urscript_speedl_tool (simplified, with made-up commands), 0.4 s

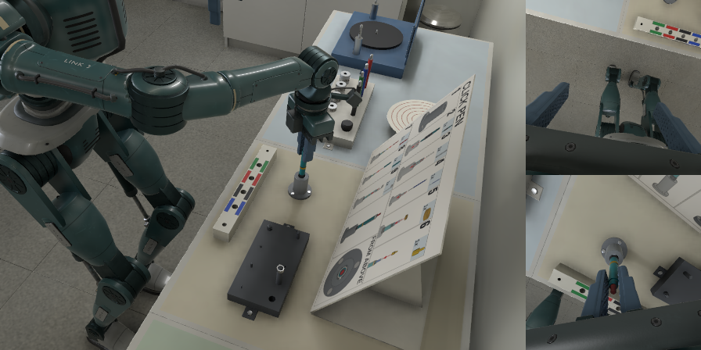R 114 684 758, 0 100 2, 40 1 -92, 14. L -56 465 962, 0 100 0, -35 0 -94, 110. Base. Camera 803, 3 70 71, 100 -4 0

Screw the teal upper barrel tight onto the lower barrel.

right: speedl(in_tool([0.000, 0.000, 0.000, 0.00, 0.01, 1.28]), a=5)
right: rq_move(255)
left: speedl(in_tool([0.000, 0.000, 0.000, 0.00, 0.00, 0.00]), a=5)
left: rq_move(0)
set_base([0.000, 0.000, 0.000])
